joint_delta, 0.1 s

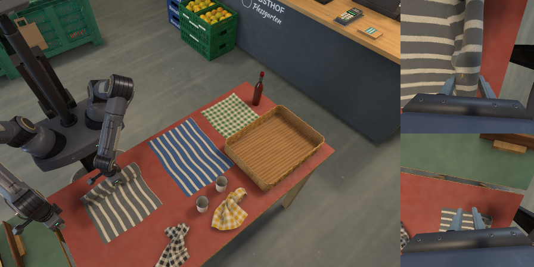R joints 3 33 6 90 -27 61 91, 508 -236 171, 0 0 -100, -97 -25 0, 22. L joints -11 53 15 102 -35 50 -38, 393 29 53, -19 0 -98, -98 1 19, 51. Torso joints 537. Base. Camera 1118 1 1216, -47 36 -80, 62 78 -1

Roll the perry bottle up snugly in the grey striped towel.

L523532517448535565457490 B500500500
